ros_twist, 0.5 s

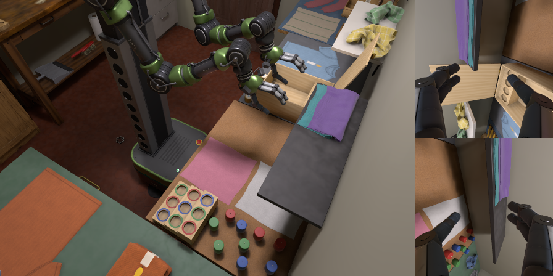R 647 -98 1140, 88 -1 -48, 48 0 88, 85, tips 0 -52 146, 12 50 147, -12 51 147. L 647 95 1140, 88 0 -48, -48 0 -88, 85, tips 0 52 146, 12 -51 147, -12 -50 147. Base. Camera 805 -830 1909, -31 50 -81, 86 51 -1

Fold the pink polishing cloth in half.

right_twist: {linear: {x: -0.141, y: -0.001, z: -0.119}, angular: {x: 0.01, y: 0.10, z: 0.00}}
right_gripper: {position: 0.090}
right_thumb: {thumb_x: 0.000, thumb_y: 0.000, thumb_z: 0.000}
right_index: {index_x: 0.000, index_y: 0.000, index_z: 0.000}
right_middle: {middle_x: 0.000, middle_y: 0.000, middle_z: 0.000}
left_twist: {linear: {x: -0.140, y: 0.001, z: -0.118}, angular: {x: 0.00, y: 0.12, z: -0.01}}
left_gripper: {position: 0.090}
left_thumb: {thumb_x: 0.000, thumb_y: 0.000, thumb_z: 0.000}
left_index: {index_x: 0.000, index_y: 0.000, index_z: 0.000}
left_middle: {middle_x: 0.000, middle_y: 0.000, middle_z: 0.000}
cmd_vel: {linear: {x: 0.000, y: 0.000}, angular: {z: 0.000}}
